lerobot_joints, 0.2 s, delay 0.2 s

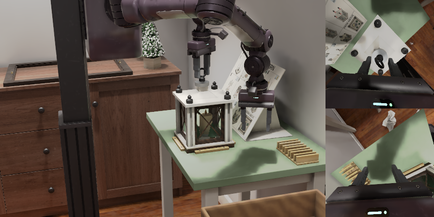R joints 99 52 -125 100 -62 0 73, 461 -289 133, 0 0 -100, -89 45 0, 66. L joints 111 5 -106 110 -70 15 143, 354 -45 267, 0 0 -100, -79 -62 0, 48. Torso joints 814. Base. Camera -124 -1646 682, 19 93 -31, 98 -21 -4
{"right_j1.pos": 99.3, "right_j2.pos": 52.2, "right_j3.pos": -125.2, "right_j4.pos": 100.1, "right_j5.pos": -61.6, "right_j6.pos": 0.5, "right_j7.pos": 73.1, "right_grip.pos": 60, "left_j1.pos": 111.4, "left_j2.pos": 5.1, "left_j3.pos": -105.9, "left_j4.pos": 109.8, "left_j5.pos": -69.6, "left_j6.pos": 15.2, "left_j7.pos": 142.6, "left_grip.pos": 43, "t1.pos": 813.6, "forward.pos": 0.0, "left.pos": 0.0, "turn_left.pos": 0.0}

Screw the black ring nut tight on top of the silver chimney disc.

{"right_j1.pos": 99.2, "right_j2.pos": 52.2, "right_j3.pos": -125.2, "right_j4.pos": 100.1, "right_j5.pos": -61.6, "right_j6.pos": 0.4, "right_j7.pos": 73.0, "right_grip.pos": 60, "left_j1.pos": 108.9, "left_j2.pos": 5.7, "left_j3.pos": -103.6, "left_j4.pos": 109.4, "left_j5.pos": -72.7, "left_j6.pos": 13.7, "left_j7.pos": 162.6, "left_grip.pos": 43, "t1.pos": 813.8, "forward.pos": 0.1, "left.pos": -0.1, "turn_left.pos": 0.0}
